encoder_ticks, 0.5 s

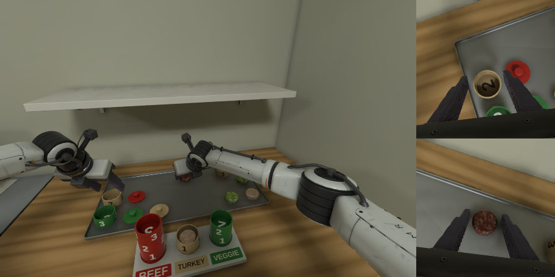R joints 80 13 -85 52 56 -48 -143, 773 -80 32, 68 15 -72, 22 -98 0, 60. L joints 99 31 -105 71 -96 54 31, 704 182 72, 52 -12 -85, -23 -97 0, 68. Torso joints 344. Base. Camera 160 -23 467, 88 -22 -41, -24 -97 0
2963,2195,1080,2641,2687,1497,418,60,3171,2398,854,2854,957,2665,2406,68,344,0,0,2048

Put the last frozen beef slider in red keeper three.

2963,2195,1080,2641,2687,1497,418,43,3171,2397,854,2854,957,2665,2406,68,344,0,0,2048
